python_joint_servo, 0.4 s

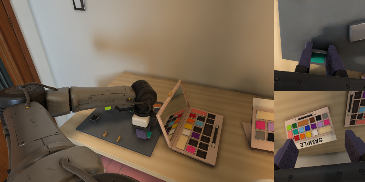R joints 111 22 -92 91 -70 96 -110, 515 -52 1088, 0 0 -100, 0 100 0, 94. L joints 70 69 -84 116 -102 82 142, 434 359 810, 0 0 -100, 100 8 0, 29. Torso joints 471. Base. Camera 11 182 1290, 76 36 -54, 41 -91 -3
right.servo_j([1.939, 0.379, -1.599, 1.583, -1.227, 1.673, -1.925])
right.gripper.move(0.094)
left.servo_j([1.227, 1.210, -1.472, 2.025, -1.780, 1.423, 2.477])
left.gripper.move(0.029)
torso.move(0.471)
base.move(0.000, 0.000, 0.000)

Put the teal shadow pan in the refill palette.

left.servo_j([1.305, 1.238, -1.418, 2.053, -1.696, 1.521, 2.224])
left.gripper.move(0.000)
